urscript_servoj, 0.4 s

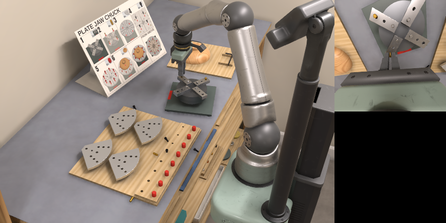R joints 44 30 8 96 -5 55 -34, 460 -331 100, 0 0 -100, 0 100 0, 7. Torso joints 479. Base. Camera -130 1112 1205, 32 -70 -65, -91 -42 0
servoj([0.7700, 0.5161, 0.1404, 1.6784, -0.0916, 0.9522, -0.5977])
rq_move(240)
set_torso([0.479])
set_base([0.000, 0.000, 0.0000])

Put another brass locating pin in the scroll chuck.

servoj([0.7685, 0.5311, 0.1380, 1.6871, -0.0937, 0.9280, -0.5966])
rq_move(255)
